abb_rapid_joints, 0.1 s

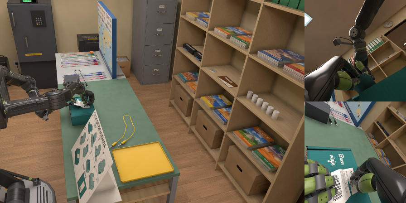R joints 94 0 -106 70 78 -43 35, 550 144 940, 1 1 -100, 72 70 1, 0, tips 15 41 124, 21 50 125, 4 49 125, -12 51 121, -28 53 109. L joints 36 46 -88 116 101 83 -69, 468 146 962, 98 -3 -22, -22 -1 -98, 0, tips 15 -42 125, 21 -52 126, 4 -54 125, -12 -48 121, -28 -51 109. Torso joints 427. Base. Camera 376 -1385 1899, 34 78 -52, 93 -36 7
T_ROB_R: MoveAbsJ [93.7,0.0,-105.8,69.7,78.0,-43.4,34.9], vmax, fine, tool0;
T_ROB_R: g_MoveTo 0.0;
T_ROB_R: Set_thumb [14.7,40.6,124.2];
T_ROB_R: Set_index [21.1,50.2,125.3];
T_ROB_R: Set_middle [4.1,49.2,125.1];
T_ROB_R: Set_ring [-12.3,51.1,121.1];
T_ROB_R: Set_little [-27.8,52.8,109.2];
T_ROB_L: MoveAbsJ [35.6,46.1,-87.9,116.0,101.0,83.1,-69.2], vmax, fine, tool0;
T_ROB_L: g_MoveTo 0.0;
T_ROB_L: Set_thumb [14.6,-41.8,124.6];
T_ROB_L: Set_index [21.1,-52.3,125.6];
T_ROB_L: Set_middle [4.4,-53.6,124.9];
T_ROB_L: Set_ring [-12.1,-48.4,121.3];
T_ROB_L: Set_little [-27.6,-50.8,109.4];
Set_torso [426.5];
Set_base [0.0,0.0,0.0];

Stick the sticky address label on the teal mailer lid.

T_ROB_R: MoveAbsJ [92.5,-0.5,-106.3,68.8,77.3,-42.8,34.9], vmax, fine, tool0;
T_ROB_R: g_MoveTo 0.4;
T_ROB_R: Set_thumb [17.7,66.6,112.2];
T_ROB_R: Set_index [19.1,36.2,119.3];
T_ROB_R: Set_middle [4.1,43.2,122.1];
T_ROB_R: Set_ring [-12.3,51.0,121.1];
T_ROB_L: MoveAbsJ [35.7,46.1,-87.8,115.8,101.1,83.0,-69.0], vmax, fine, tool0;
T_ROB_L: g_MoveTo 0.1;
T_ROB_L: Set_thumb [15.6,-52.5,121.1];
T_ROB_L: Set_index [20.2,-42.8,121.8];
T_ROB_L: Set_middle [4.6,-49.1,122.7];
T_ROB_L: Set_ring [-12.1,-48.3,121.3];
